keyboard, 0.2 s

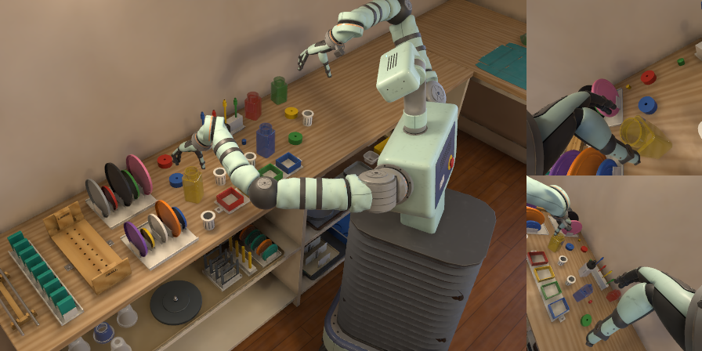R 163 946 1509, 0 100 0, -89 0 46, 81, tips 13 -10 103, 18 89 104, 3 90 105. L -239 1203 1358, -1 100 0, 96 1 -29, 76, tips 13 5 104, 20 -83 105, 5 -83 105. Base. Camera 1361, 0 68 73, 100 0 0

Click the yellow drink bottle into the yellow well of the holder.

L> f7
